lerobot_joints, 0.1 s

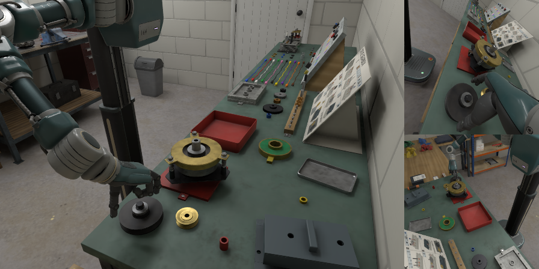R joints 77 90 -114 81 140 -57 -107, 351 -475 64, -1 -1 -100, 33 94 -1, 96, tips 15 -10 123, 24 104 125, 7 105 125, -10 40 68, -21 39 60. Torso joints 823. Base. Camera 713 -849 534, -37 78 -51, 91 42 -2
{"j1.pos": 77.5, "j2.pos": 89.6, "j3.pos": -114.1, "j4.pos": 81.2, "j5.pos": 140.4, "j6.pos": -56.7, "j7.pos": -107.0, "grip.pos": 100, "thumb_x.pos": 15.3, "thumb_y.pos": -10.4, "thumb_z.pos": 123.4, "index_x.pos": 23.7, "index_y.pos": 104.2, "index_z.pos": 124.8, "middle_x.pos": 6.5, "middle_y.pos": 105.2, "middle_z.pos": 125.2, "ring_x.pos": -10.2, "ring_y.pos": 40.2, "ring_z.pos": 68.5, "little_x.pos": -21.1, "little_y.pos": 39.2, "little_z.pos": 60.4, "t1.pos": 822.7, "forward.pos": 0.0, "left.pos": 0.0, "turn_left.pos": 0.0}

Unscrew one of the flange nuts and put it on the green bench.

{"j1.pos": 79.3, "j2.pos": 95.8, "j3.pos": -110.0, "j4.pos": 90.3, "j5.pos": 134.2, "j6.pos": -52.7, "j7.pos": -92.1, "grip.pos": 77, "thumb_x.pos": 15.4, "thumb_y.pos": 4.6, "thumb_z.pos": 124.4, "index_x.pos": 23.7, "index_y.pos": 92.2, "index_z.pos": 125.8, "middle_x.pos": 6.5, "middle_y.pos": 93.2, "middle_z.pos": 125.2, "ring_x.pos": -10.2, "ring_y.pos": 40.4, "ring_z.pos": 66.0, "little_x.pos": -20.8, "little_y.pos": 38.9, "little_z.pos": 60.5, "t1.pos": 822.7, "forward.pos": 0.1, "left.pos": 0.0, "turn_left.pos": 0.0}
